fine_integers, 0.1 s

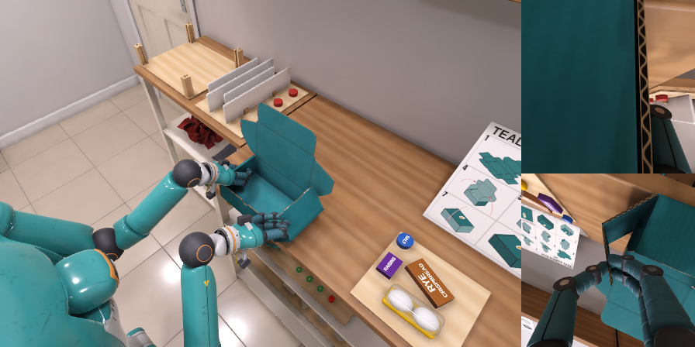R 548 -134 978, 90 -18 -39, -1 90 -43, 0, tips 0 -6 144, 12 7 145, -12 9 146. L 626 106 908, 77 1 -64, -2 100 -1, 5, tips 0 17 145, 12 -6 146, -12 -5 146. Base. Camera 247 -405 1646, 43 49 -76, 72 -69 -4
54835,-13403,97819,-2897,19823,-4489,0,0,-630,14395,1151,689,14501,-1152,919,14603,62567,10636,90775,-327,22688,33,535,0,1693,14507,1152,-571,14552,-1151,-533,14623,0,0,0

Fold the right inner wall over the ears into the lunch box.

55057,-15199,97660,-1707,20189,-2529,0,0,-789,14397,1151,844,14501,-1152,1071,14606,62527,10593,90801,-335,22679,27,0,0,830,14203,1151,-265,14438,-1151,206,14261,-15,0,0
